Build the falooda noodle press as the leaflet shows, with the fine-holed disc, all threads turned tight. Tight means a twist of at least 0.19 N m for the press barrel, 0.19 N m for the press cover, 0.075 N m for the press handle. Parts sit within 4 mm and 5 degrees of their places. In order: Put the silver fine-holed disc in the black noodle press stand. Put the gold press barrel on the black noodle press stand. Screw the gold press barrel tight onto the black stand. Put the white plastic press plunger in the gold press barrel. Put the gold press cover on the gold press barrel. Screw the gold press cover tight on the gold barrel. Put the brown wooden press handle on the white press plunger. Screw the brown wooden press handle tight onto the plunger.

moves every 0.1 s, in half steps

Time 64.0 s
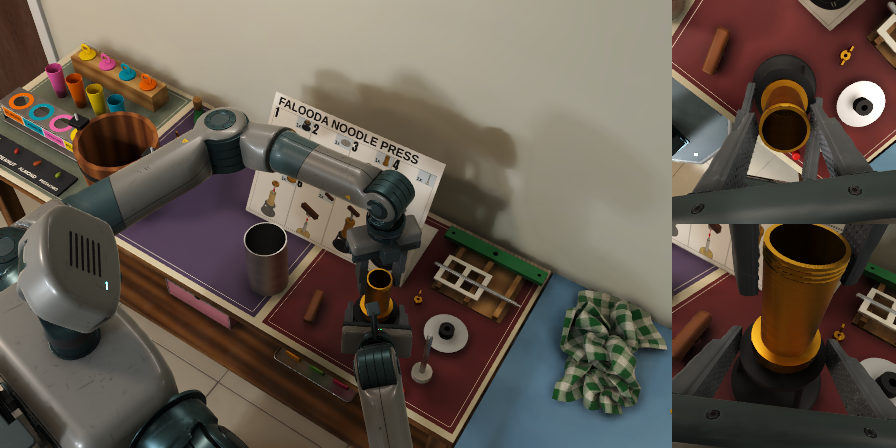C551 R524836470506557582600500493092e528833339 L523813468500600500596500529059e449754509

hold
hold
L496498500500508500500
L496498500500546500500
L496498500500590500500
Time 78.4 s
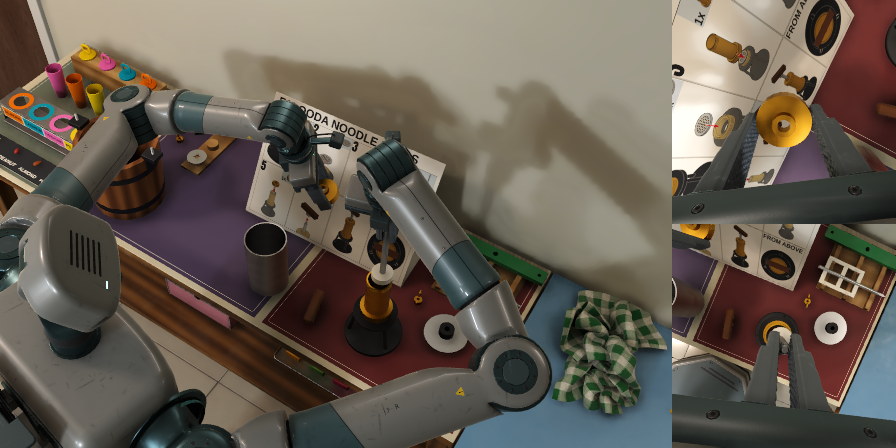C551 R525772468509595528595500469011e558736380 L498807523529594520504519402057e401766538

R492518504
R492522504
R494520502
R496516498
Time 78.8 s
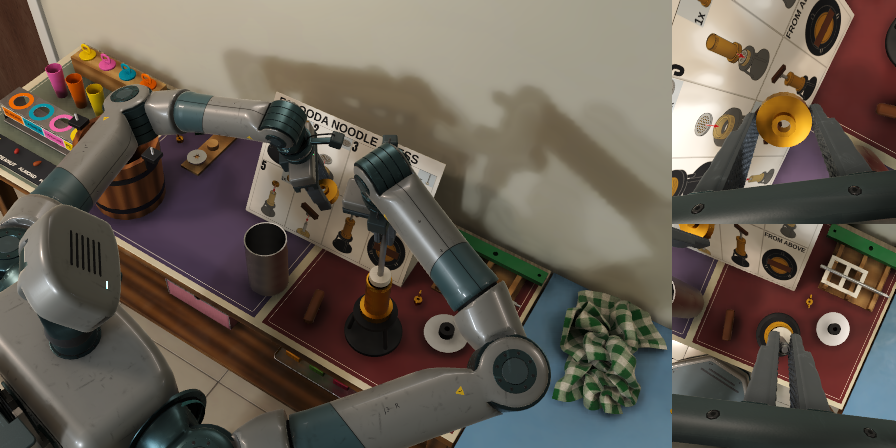C551 R524775468509595528595500469011e559738380 L498807523529594520504519402057e401766538

R498512498
R500506498
hold
hold
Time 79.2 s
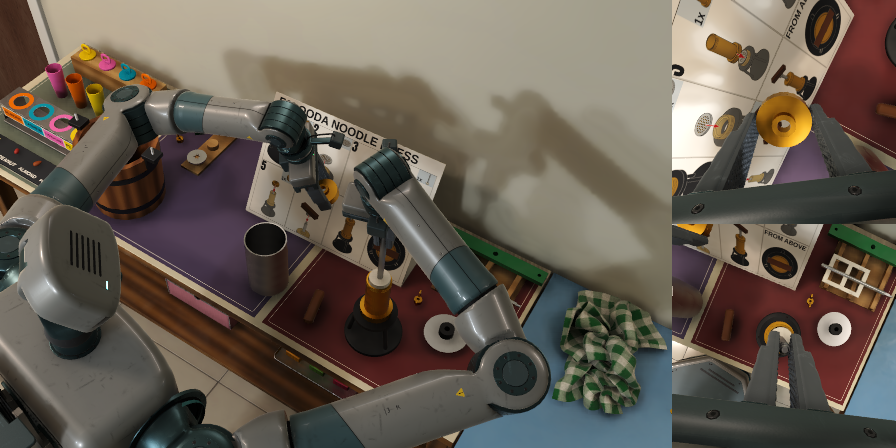C551 R524777468509595528595500469011e559739380 L498807523529594520504519402057e401766538

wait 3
R496498498
hold
hold
R498508498
R498524498
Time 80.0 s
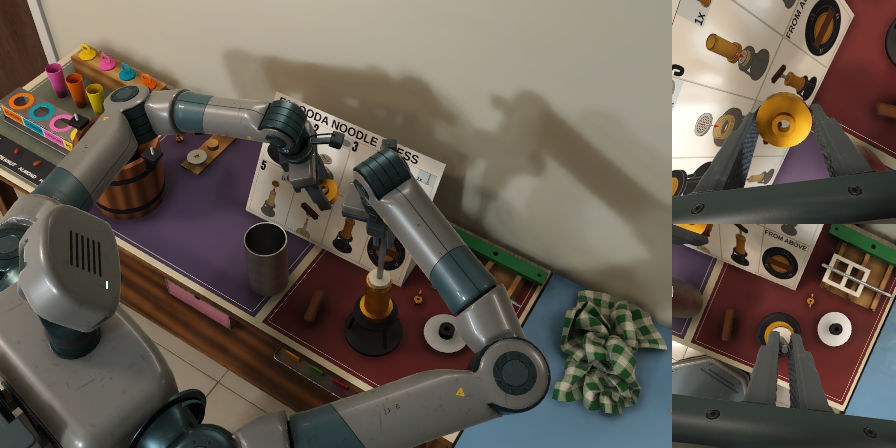C551 R524778468509595528595500469011e559740380 L498807523529594520504519402057e401766538

R498546498
R498562498
R498570498
R498572498
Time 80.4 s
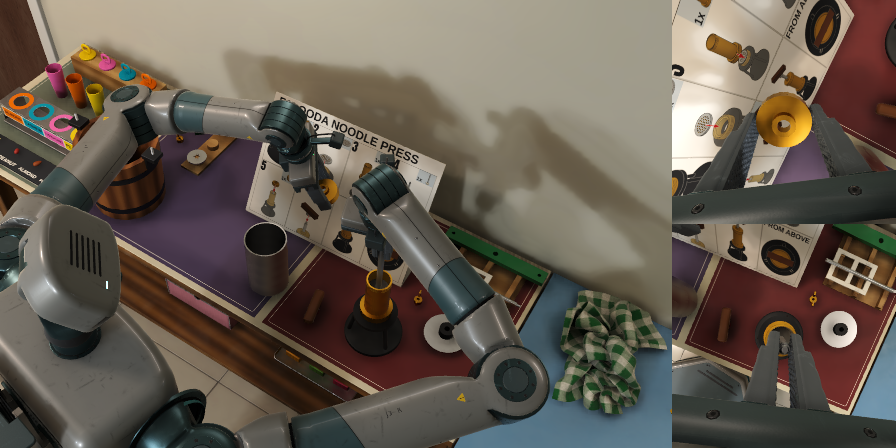C551 R524788468509595528595500469011e560746380 L498807523529594520504519402057e401766538

R498564498498500500500
R498552498
R498534498 L498496498
R498522498
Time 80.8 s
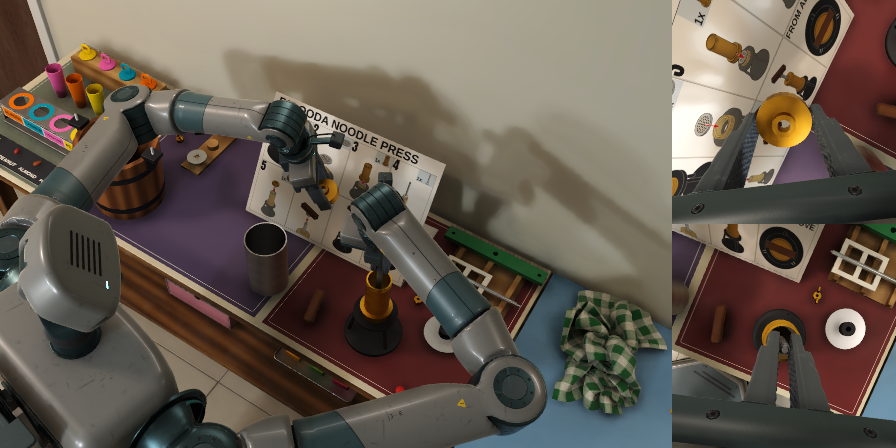C551 R524798468509596528595499469011e560752379 L498807523529594520504519402057e401766538

R498510498
hold
hold
R500500498500500500534 L504492486498494498500
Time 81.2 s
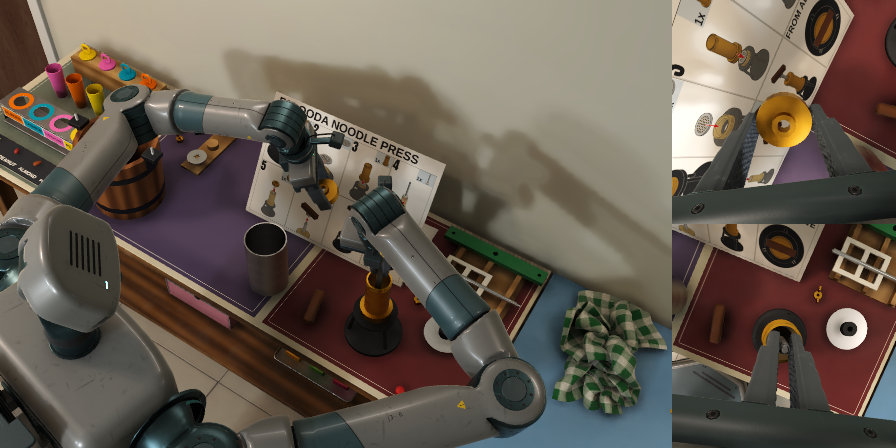C551 R524799468509596528595500469011e560753379 L498807523529594520504519402057e401766538

R498498498 L512484472494484494500
R498486494 L526470446486464490500
R496468488 L536458426478446486500
R494444482500498498500 L542450414472432484500
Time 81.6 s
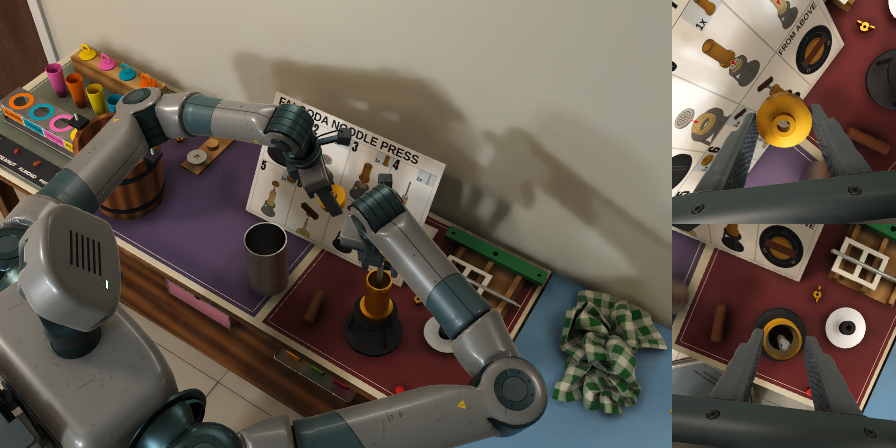C551 R524796467509596528595500469045e560752379 L503802513531593518528509405057e407766536

R492434474502496496500 L540448414468424484500e568472474
R490456470502492492500 L538448418468420484500e562458476
R488496466506488490500e506496470 L534448422468420482500e552444478
R492548466518476494500 L534454422466420484500
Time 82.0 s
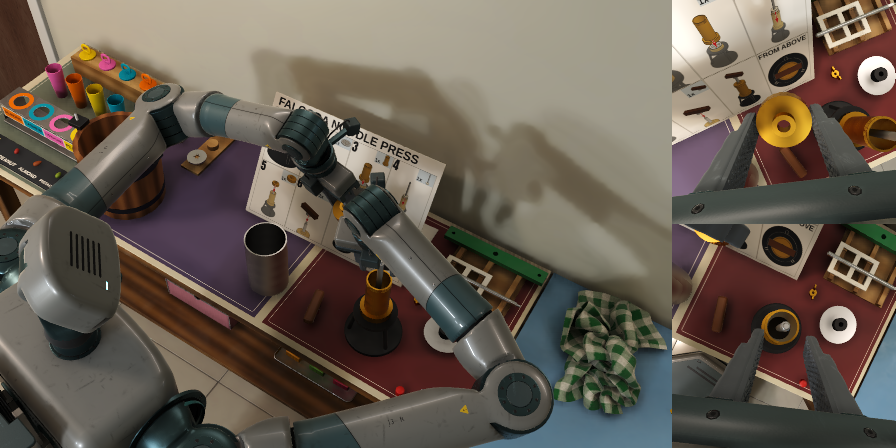C551 R522791462512594531597496475045e561747376 L510794499533593515570487430057e419760531

R498582468532462504507 L534454424464418486500e554460472
R504602470548452510500 L532458424464420490500e552454470
R512602472558448512540 L530460424466422496500e550442468
R516598472564450510540 L524464426468424504500e556438460
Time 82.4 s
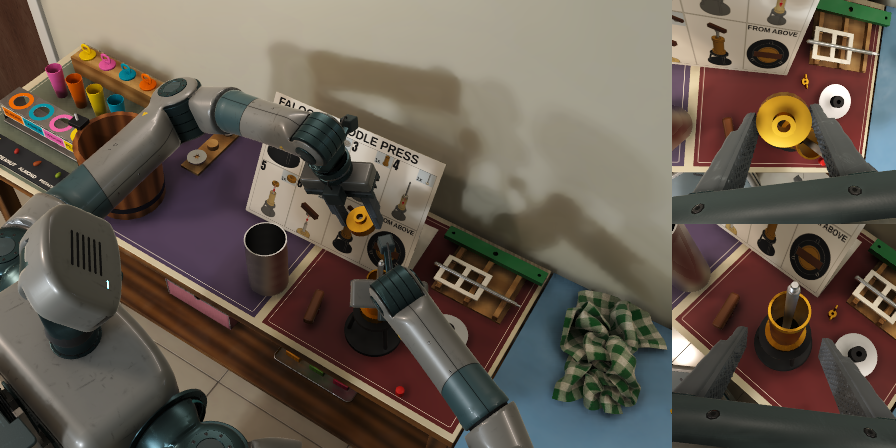C551 R523809458494582557600505503092e563765348 L516786486531595510593472475057e428751526

R520596474564454506540 L520468428468426514500e562432450
R516588488556464502500 L520470426470426522500e568422438
R512580510544476498500 L522474420472424528500e572420426
R500564530528486496500 L526488414478422528500e576426414
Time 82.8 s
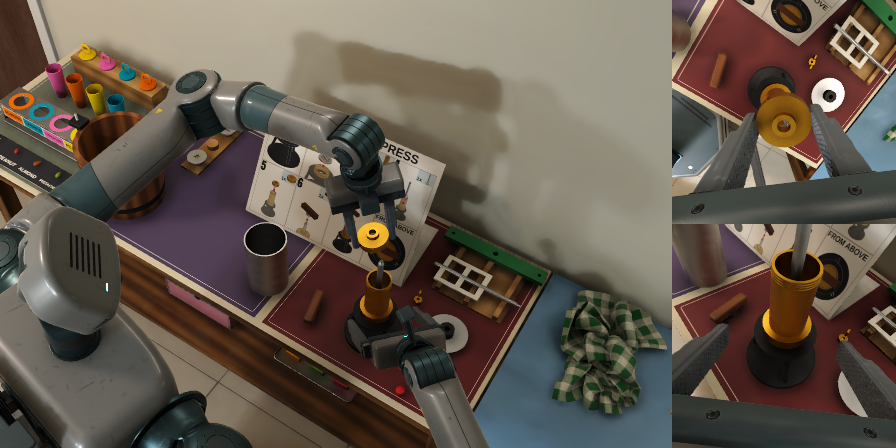C551 R526825456479560577597501526121e557778322 L520782472513599503596486525057e440738516

R492552544 L526504410484424526500e576446410
R484540550 L522516426490438520500e560460424
R482536552500500500500 L514522448496458512500e538476448
R482532546 L504518476498476506500
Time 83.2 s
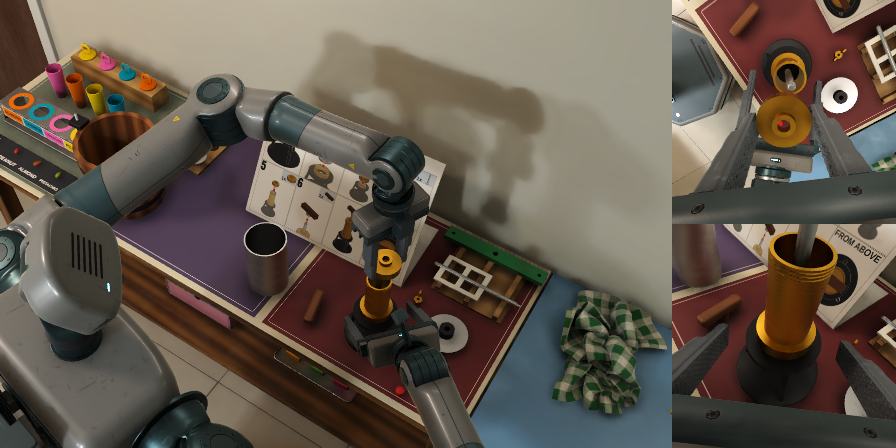C551 R524833465478557579596500527121e556786328 L525785459500600500582499557057e450729502

R486526540 L498510490
R490516526
hold
R496500502
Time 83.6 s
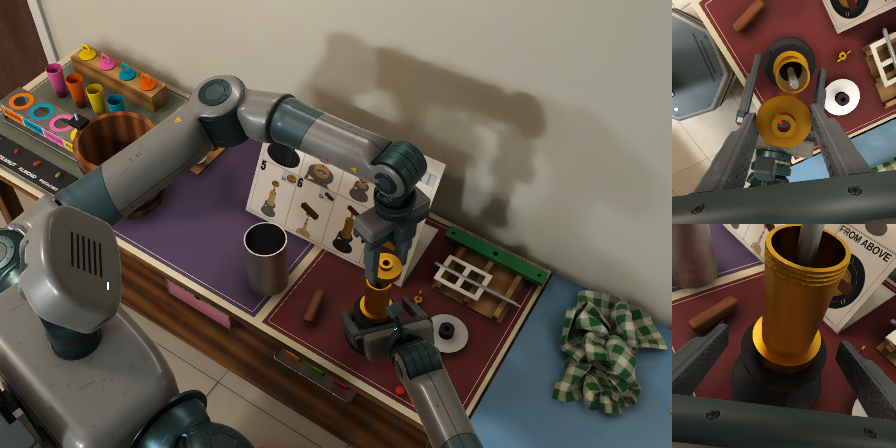C551 R523836469478558579596500527121e556790334 L525786459500600500581500559057e451729501

hold
hold
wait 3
R496498502 L496496502
hold
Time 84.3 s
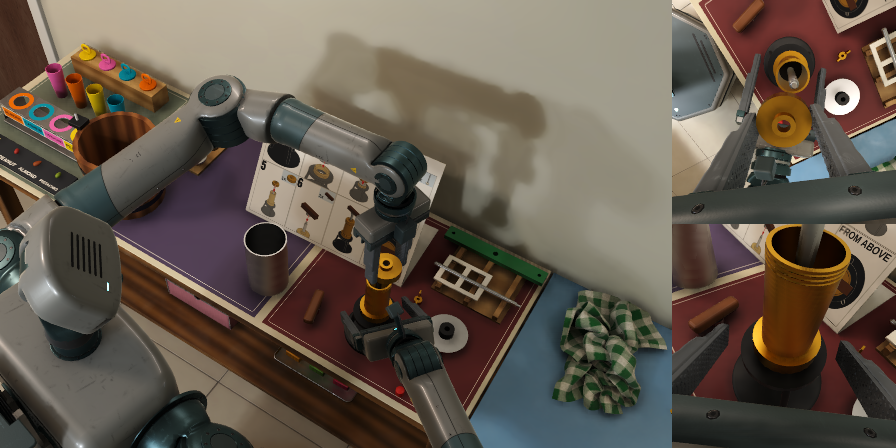C551 R523836470478557579596500527121e556790334 L525786459500600500581500559057e451729501

hold
hold
L494500514
L492504528
L490512544
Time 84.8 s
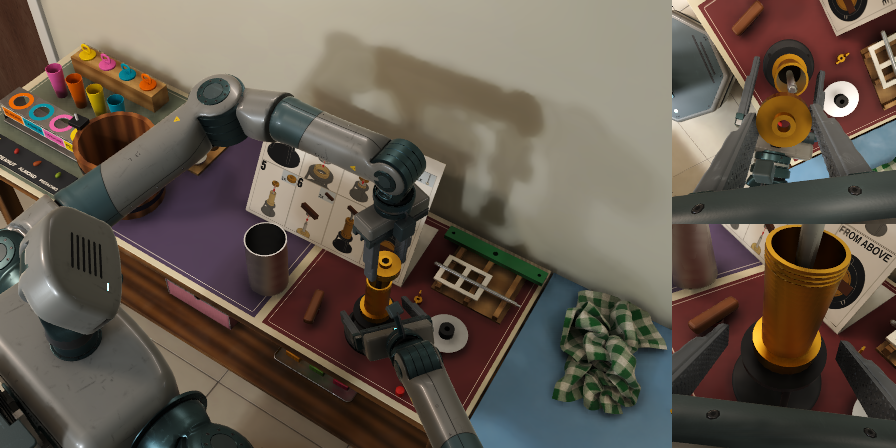C551 R523836470478557579596500527121e556790334 L524787461500600500581500559057e450729503

L490522546
L492532534
L494538516
L496532504
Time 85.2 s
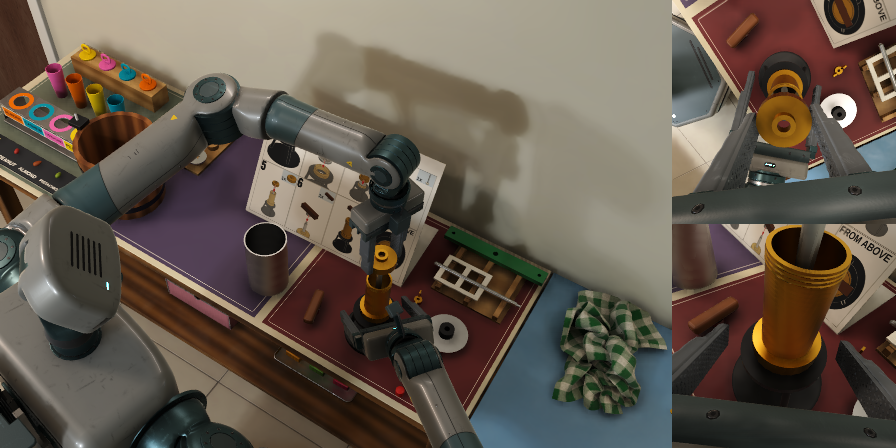C551 R523836470478558579596500527121e556790334 L523792468500600500581500559057e448733506

L498524498
L498516498
L496512500
L496506502
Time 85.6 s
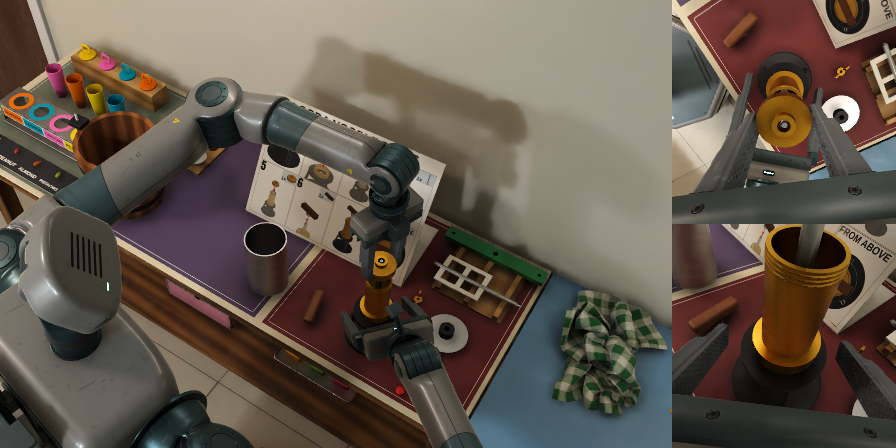C551 R523836470478557579596500527121e556790334 L523796467500600500581500559057e448735507

hold
hold
hold
R498498500500500500485 L496510500
L496526500
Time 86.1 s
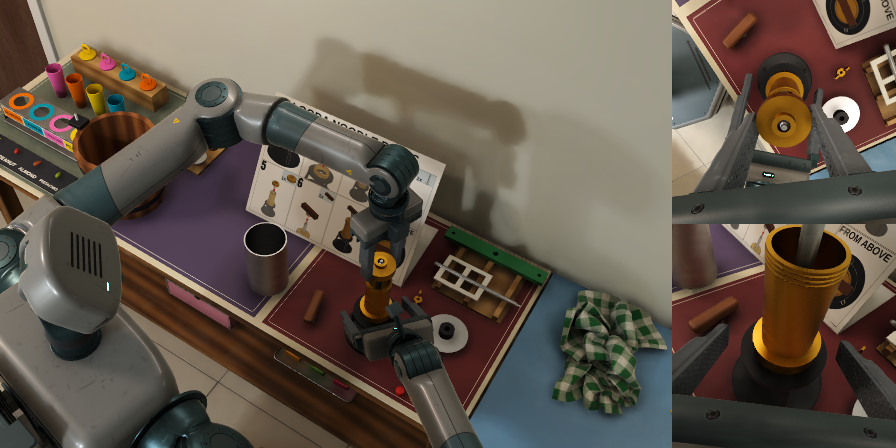C551 R523836470478557579596500527111e556790334 L523797468500600500581500559057e448736507

L496542500
R498498500500500500460 L496546500
R498498500500500500460 L496538498
R496498500500500500490 L496526500500506500500
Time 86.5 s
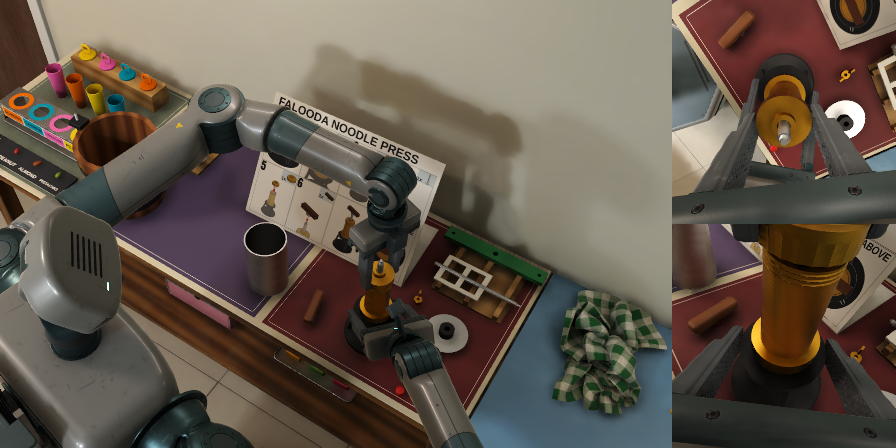C551 R523836470478557579596500527090e556790334 L523805468500600500581500559057e448740508

R496498500500500500490 L496512500500544500500
R496498500500500500490 L496504500500588500500
L496500498500618500500
L496500498500630500500
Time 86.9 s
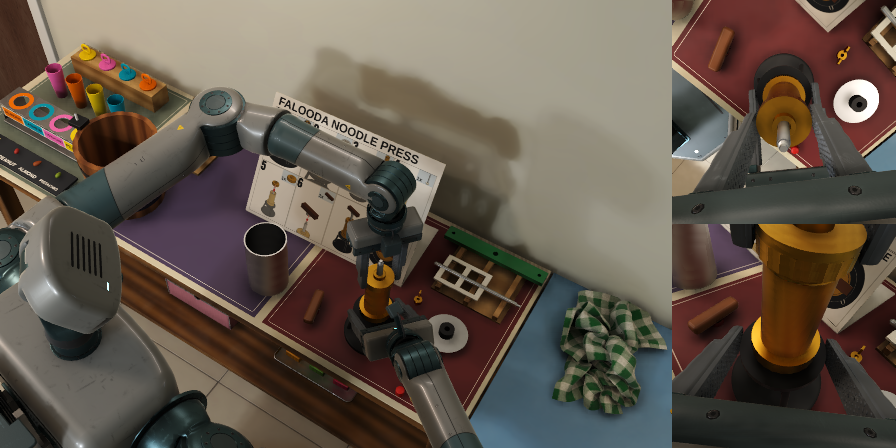C551 R523836470478557579596500527090e556790334 L523807468500600500598500521057e448742508

L496500498500632500500
L496500498500632500500
L494500498500632500500
L494500498500632500500
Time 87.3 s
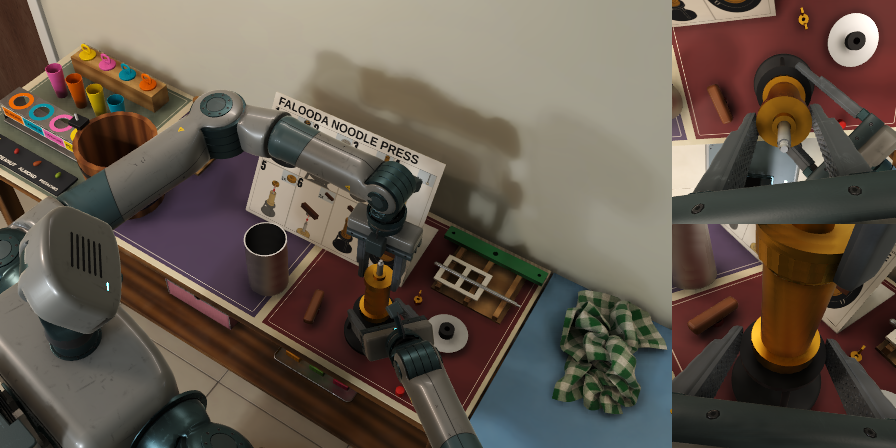C551 R523836470478557579596500527090e556791334 L523807468500600500582500443057e448744508

L494500498500632500500
L494500498500632500500
L494500500500632502500
L494500500500632502500
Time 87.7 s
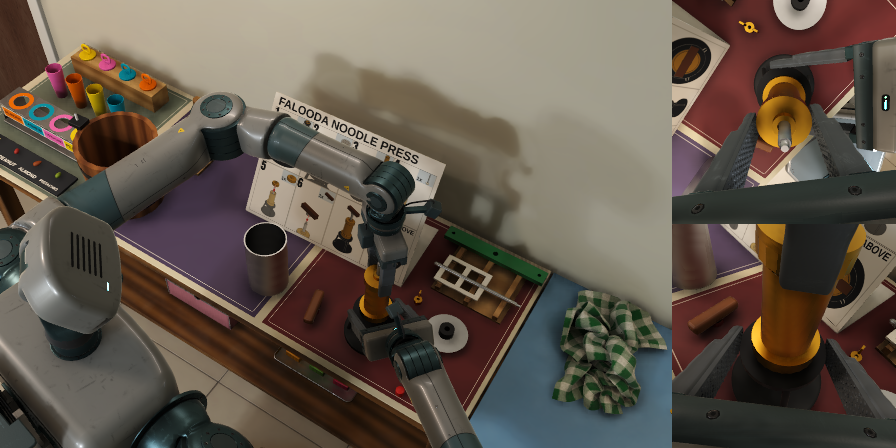C551 R523836470478557579596500527090e556791334 L523807468501600500516500401057e448745509

L496500500500632502500
L496500500500632500500
L496500500500632500500
L496500500500632500500
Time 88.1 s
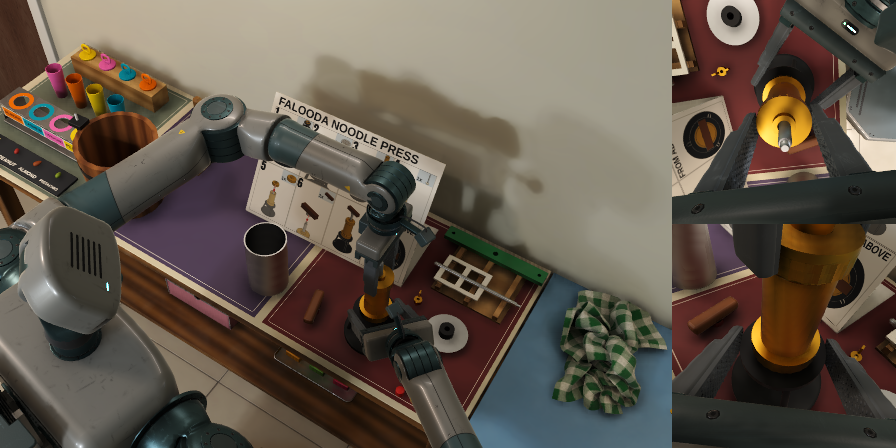C551 R523836470478557579596500527090e556791334 L523807468500600500439500421057e449746509

L496500500500632500500
L496500500502632500500
L496500500502632500500
L496500500500632500500
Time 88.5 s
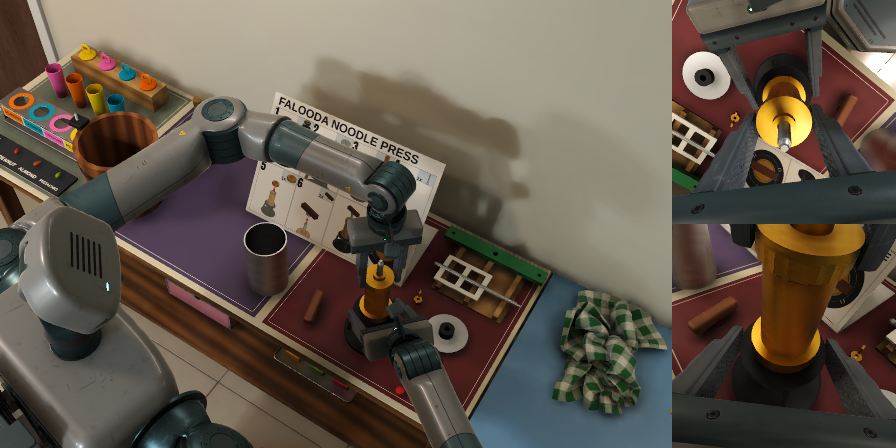C551 R523836470478557579596500527090e556791334 L523807468500600500400500490057e449747508

L496500500500632500500
L496500500500632500500
L496500500500632500500
L496500500500630500500
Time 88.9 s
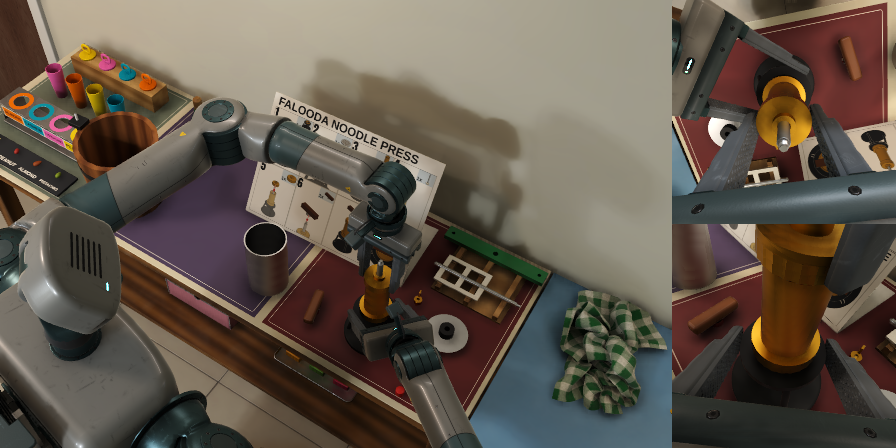C551 R523836470478557579596500527090e556791334 L523807468500600500425500566057e449748508

L496500500500630500500
L496500498500632500500
L496500498500632500500
L496500498500624500500
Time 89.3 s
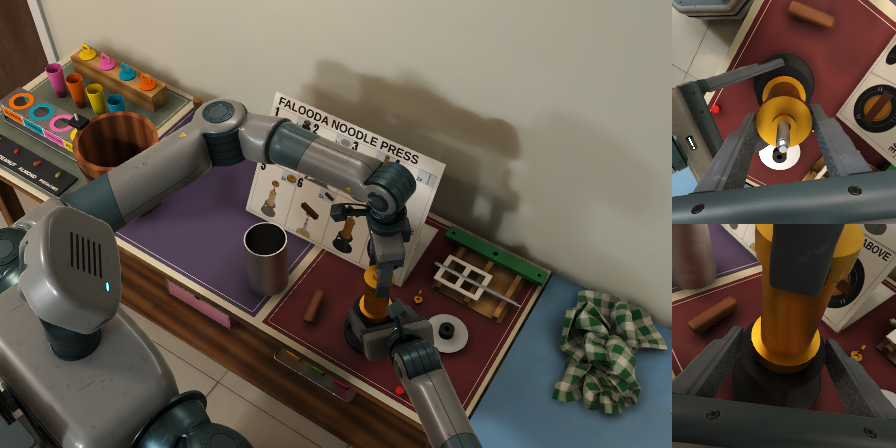C551 R523836470478557579596500527090e556791334 L523807468500600500496500600057e449749508

L496500498500586500500
L496500498500544500500
hold
hold
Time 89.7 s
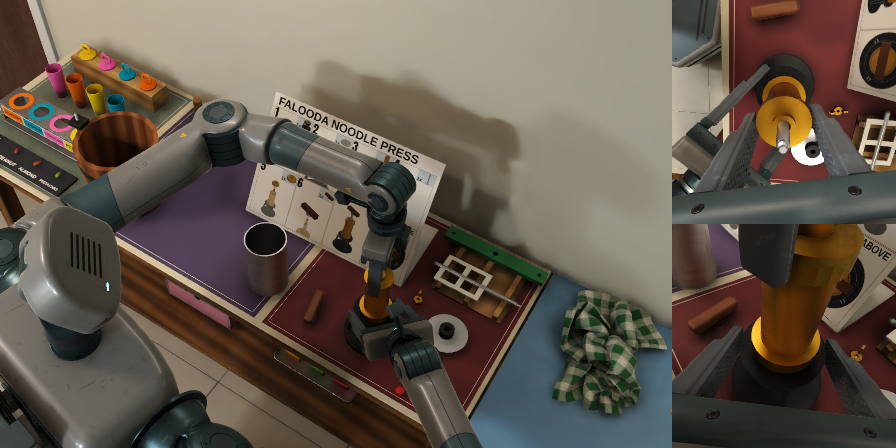C551 R523836470478558579596500527090e556791334 L523807468500600500534500594057e449749508

hold
L496500498500500500512
hold
hold
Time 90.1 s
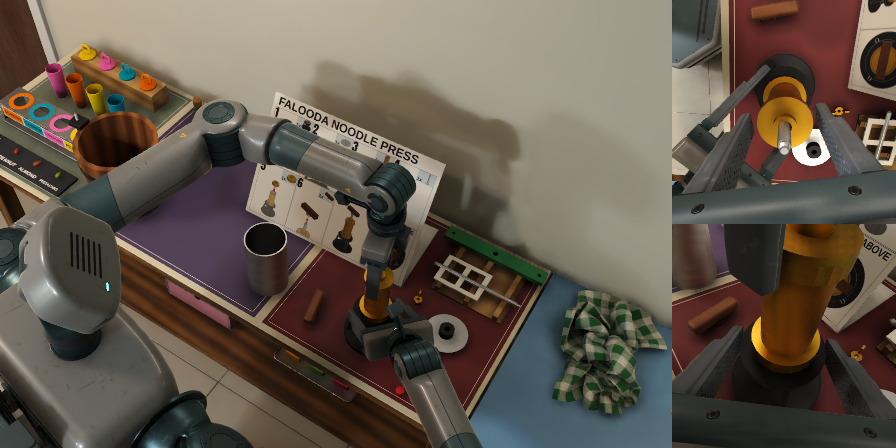C551 R523836470478558579596500527090e556791334 L523808468500600500534500594069e449749508

L498498500
L498498500500492498500
L498498500500454498500
L498498500500410500500
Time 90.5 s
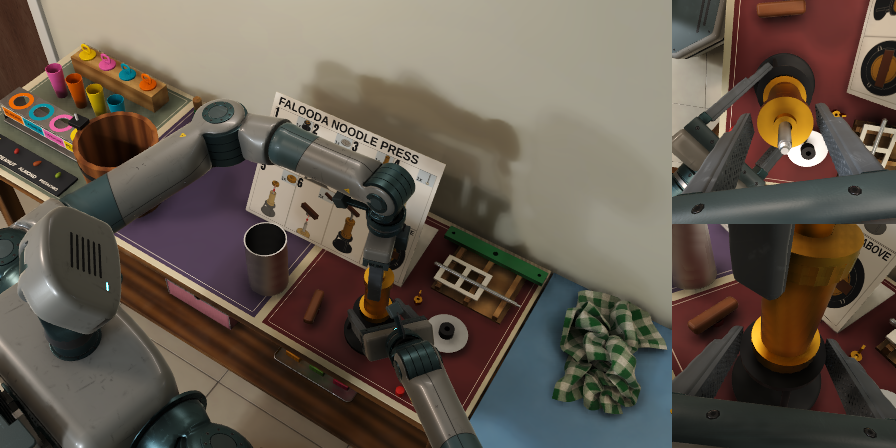C551 R523836470478558579596500527090e556791334 L523808467500600500519500598069e449749509

L498498500500380500500
L498498500500370500500
L496498500500368500500
L496498500498368500500
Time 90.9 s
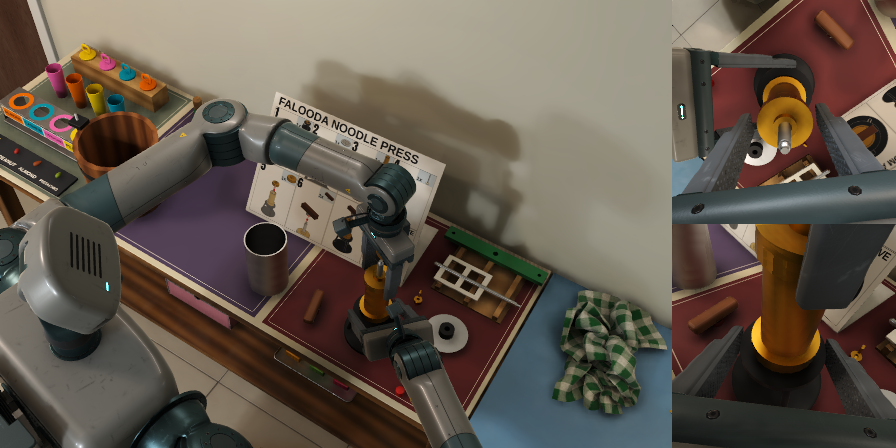C551 R523836470478558579596500527090e556791334 L523808467500600500443500582069e449748508

L496498500498368500500
L498498502500366500500
L498498500500366500500
L498498500500368500500
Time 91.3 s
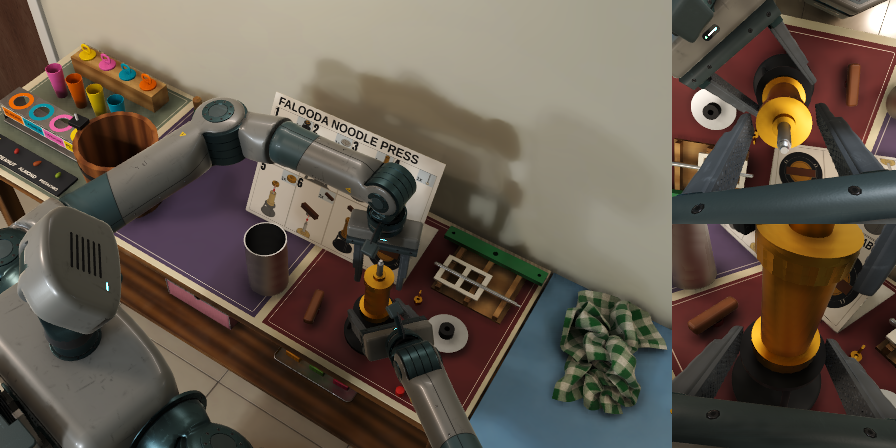C551 R523836470478558579596500526090e556791334 L523808467500600500401500514069e449748508

L496498500500368500500
L496498500500368500500
L498498500500368498500
L498498500500368498500
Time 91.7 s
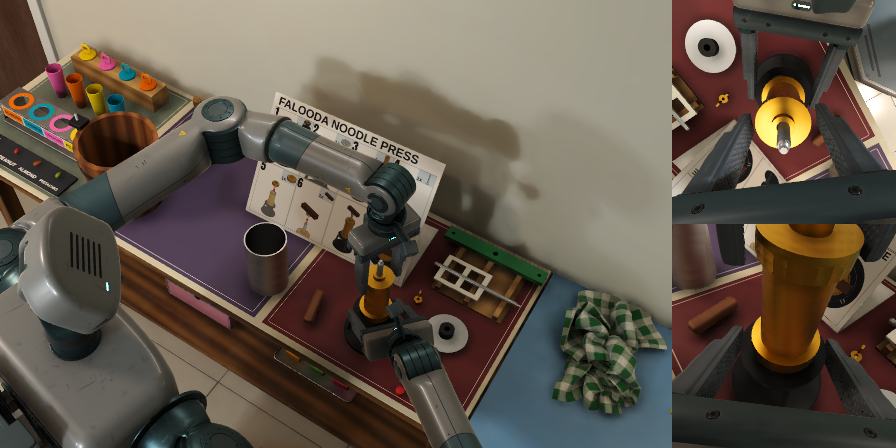C551 R523836470478558579596500526090e556791334 L523808468500600500422500438069e449747508

L498498500500368500500
L496498500500366500500
L496498500500366500500
L496498500500368500500
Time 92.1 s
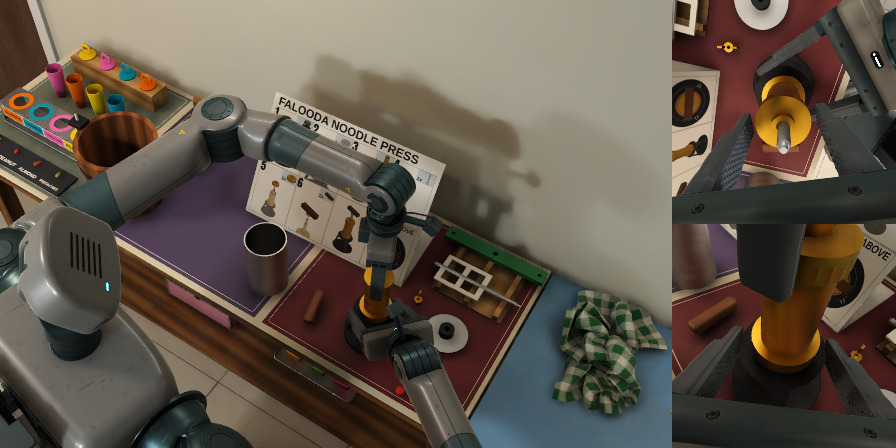C551 R523836470478558579596500526090e556791334 L523808468500600500493500400069e449746509

L498498500500368500500
L498498500500368500500
L498498500500368500500
L496498500500368498500
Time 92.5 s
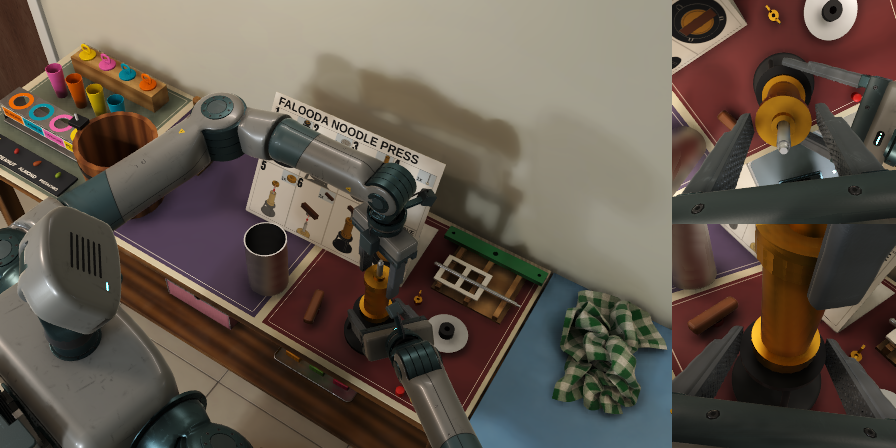C551 R523836470478558579596500526090e556791334 L523808468500600500568500426069e449745508

L496498500500368498500
L498498500500368500500
L498498500500366500500
L498498500500374500500
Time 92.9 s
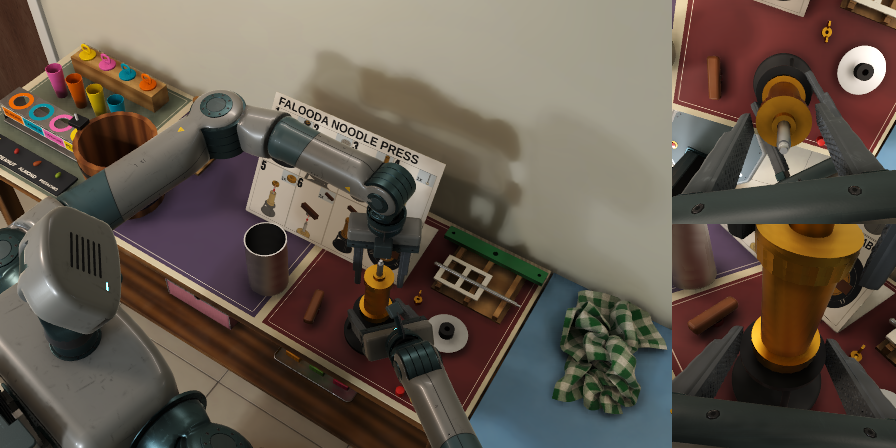C551 R523836470478558579596500526090e556791334 L523808468500600500600500499069e448744508

L496498500500412500500
L496498500
hold
hold
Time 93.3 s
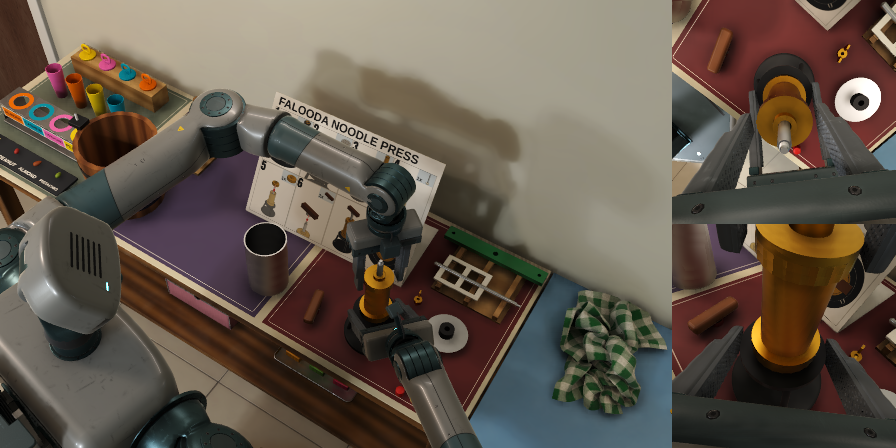C551 R523836470478558579596500526090e556791334 L523808468500600500596500528069e448743508

hold
L498498500500500500477
hold
hold
hold
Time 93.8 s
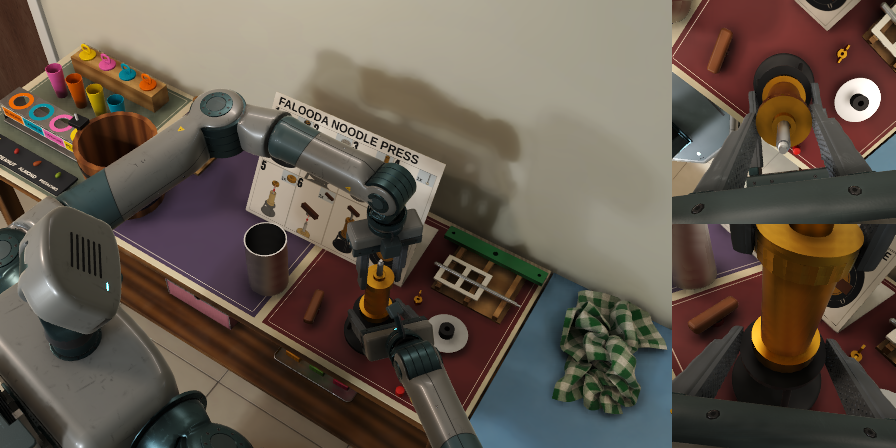C551 R523836470478558579596500527090e556790334 L523808468500600500596500528057e449743508

L496498498500524500500
L496498498500568500500
L496498498500608500500
L496498498500628500500
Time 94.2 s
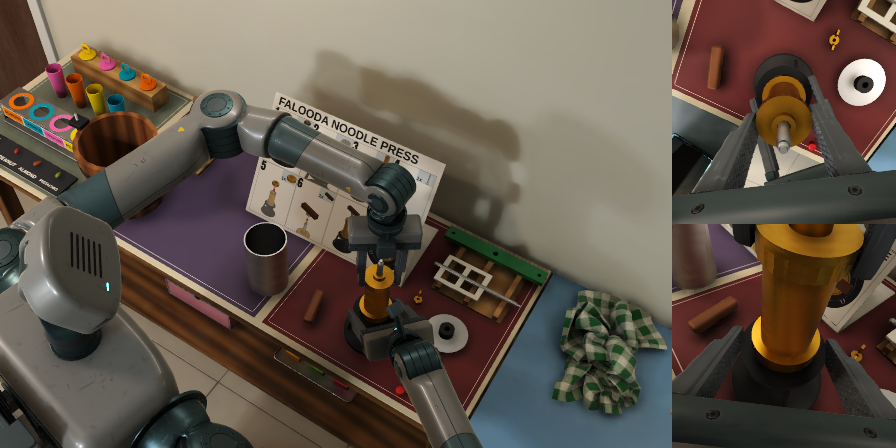C551 R523836470478558579596500527090e556790334 L523808468500600500600500495057e449743508

L496498498498632500500
L496498498498634500500
L496498498500634500500
L496498498500634500500
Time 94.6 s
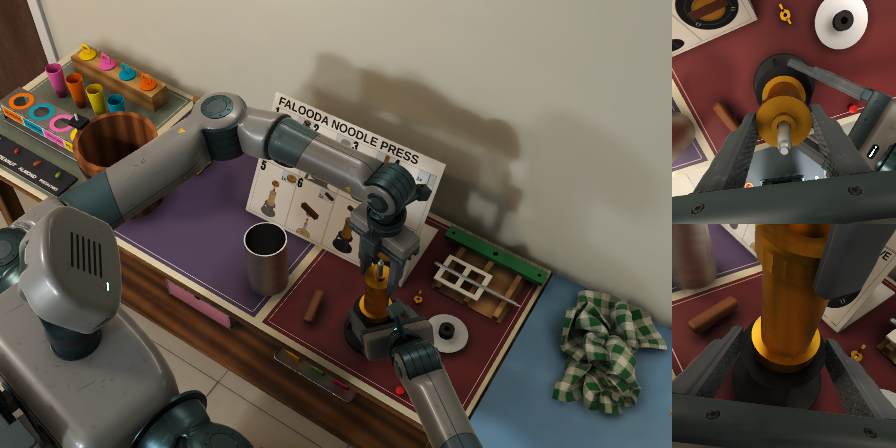C551 R523836470478558579596500527090e556790334 L523808468500600500564500423057e449745509

L498498498500634500500
L498498498500634500500
L498498498500634500500
L498498498500634500500
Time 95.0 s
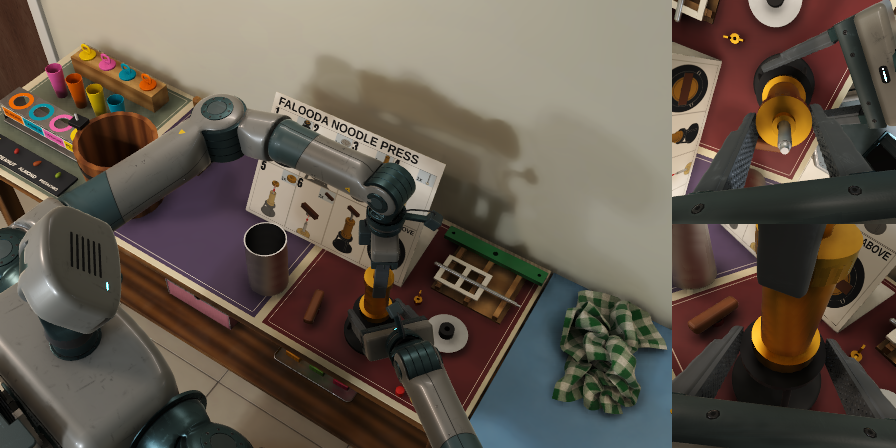C551 R523836470478558579596500527090e556790334 L523808468500600500488500401057e449746509

L498498498500634500500
L498498498500634500500
L498498498500634500500
L496498498500634500500
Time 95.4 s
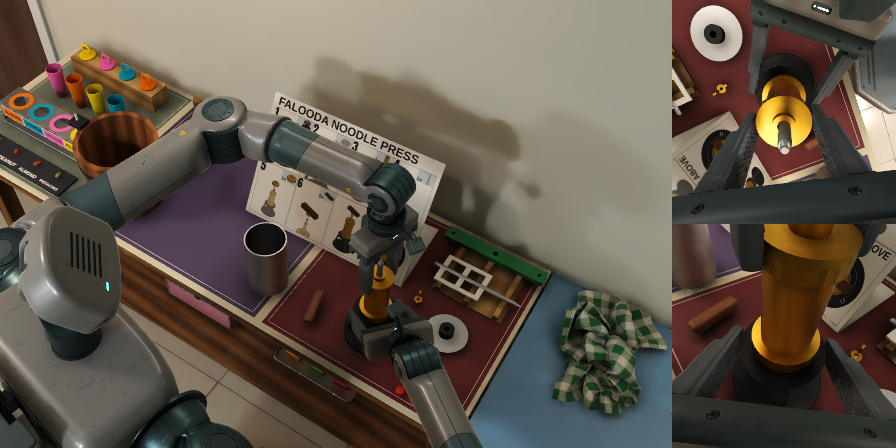C551 R523836470478558579596500527090e556790334 L523808468500600500419500442057e449747508

L496498498500634500500
L496498496500634500500
L496498496498634500500
L496498496498634500500
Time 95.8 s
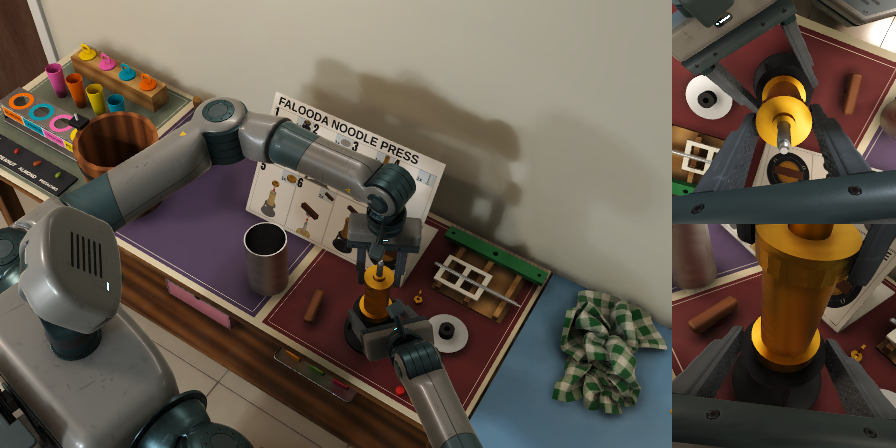C551 R523836470478558579596500527090e556790334 L523808468500600501402500520057e449748509

L496498496498634500500
L496498496500634500500
L496498498500636500500
L496498498500636500500
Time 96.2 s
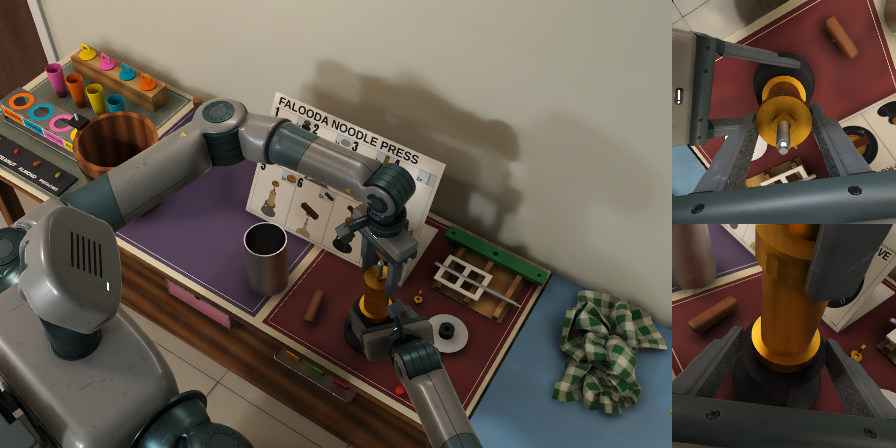C551 R523836470478558579596500527090e556790334 L524808468500600500448500586057e449749509

L496498498500634500500
L496498498500634500500
L496498498500610500500
L496498498500566500500
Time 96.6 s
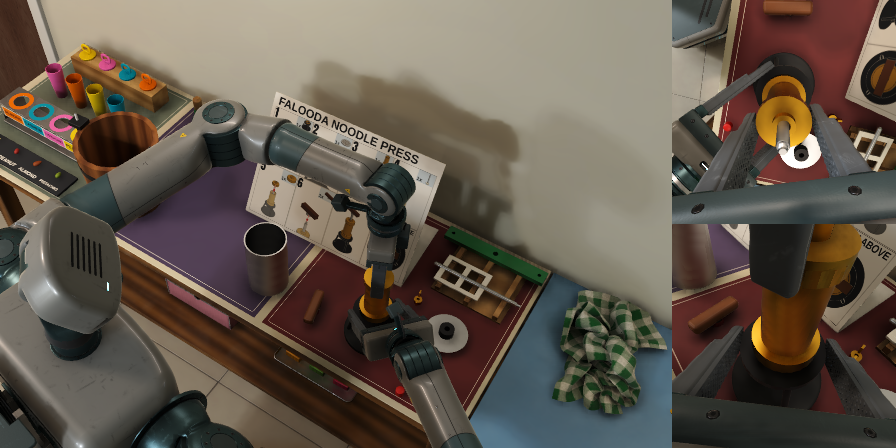C551 R523836470478558579596500527090e556790334 L524808468500600500525500597057e449749509

hold
hold
hold
hold
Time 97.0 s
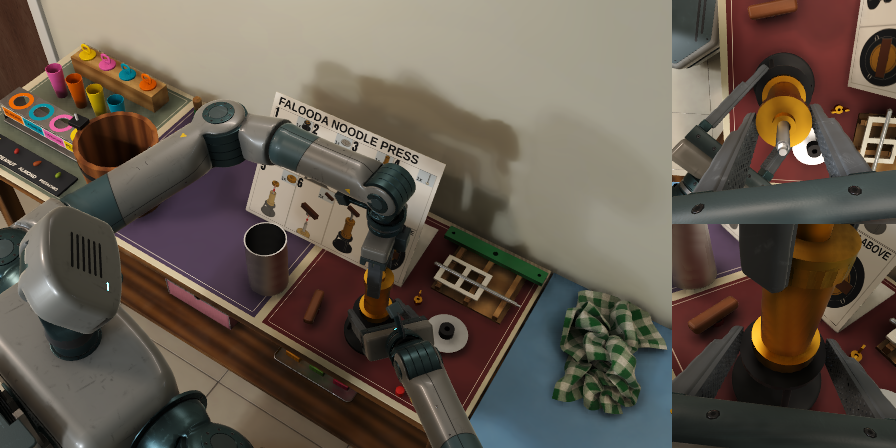C551 R523836470478558579596500527090e556790334 L524808468500600500536500593057e449749509

L496498498500500500512
hold
hold
hold
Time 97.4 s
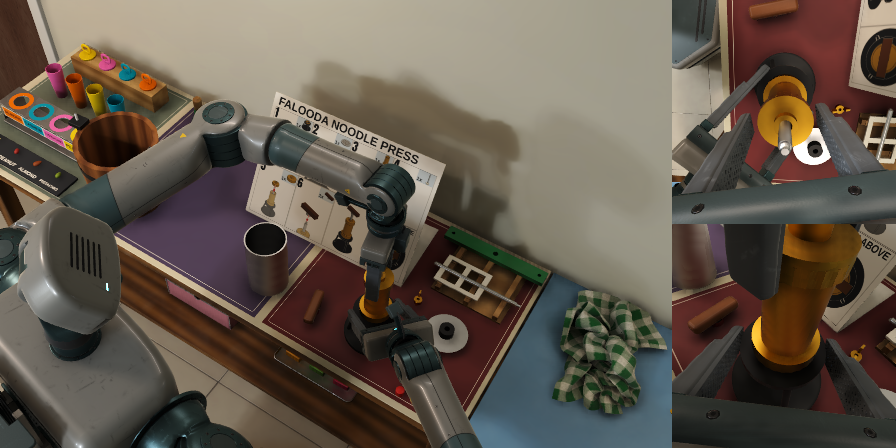C551 R523836470478558579596500526090e556791334 L523808467500600500536500593069e449749509

L496498502500476500500
L496498500500432500500
L496498500500392500500
L498498500500372500500
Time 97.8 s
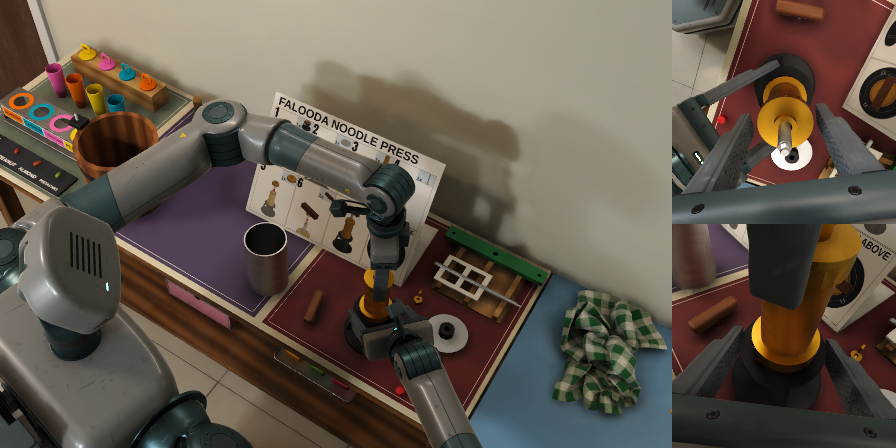C551 R523836470478558579596500526090e556791334 L523808467500600500493500600069e449749509

L498498500500368500500
L498498500500368500500
L496498500500368500500
L496498500498368500500
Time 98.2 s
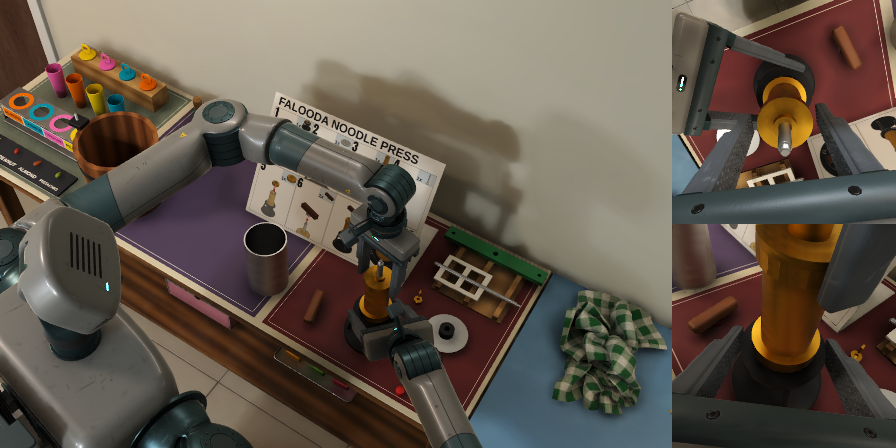C551 R523836470478558579596500526090e556791334 L523808467500600500422500563069e449748508

L496498500498366500500
L498498502500366500500
L498498500500366500500
L498498500500368500500
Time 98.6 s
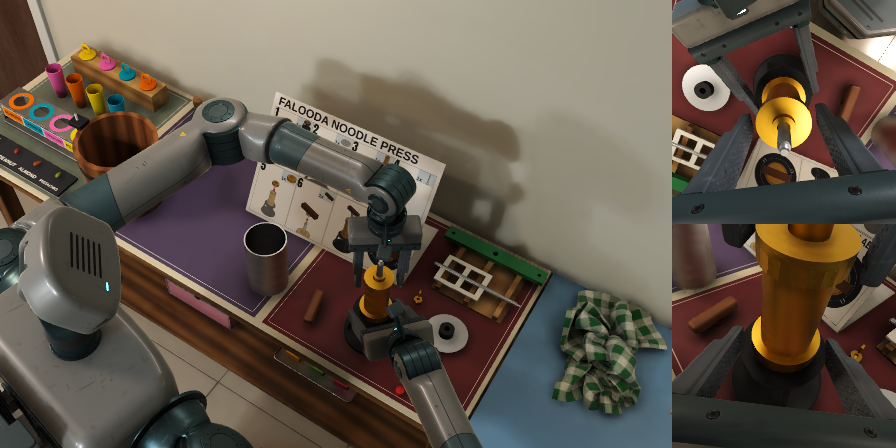C551 R523836470478558579596500526090e556790334 L523808467500600500401500485069e449748508

L498498500500368498500
L498498500500368498500
L496498500500366500500
L496498500500366500500
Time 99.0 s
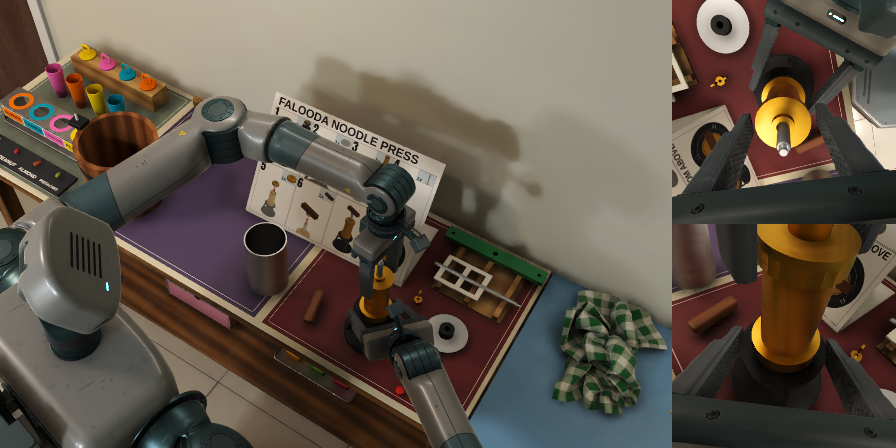C551 R523836470478558579596500527090e556791334 L523808468500600500435500424069e449747509

L496498500500366500500
L498498500500368500500
L498498500500368500500
L498498500500368500500
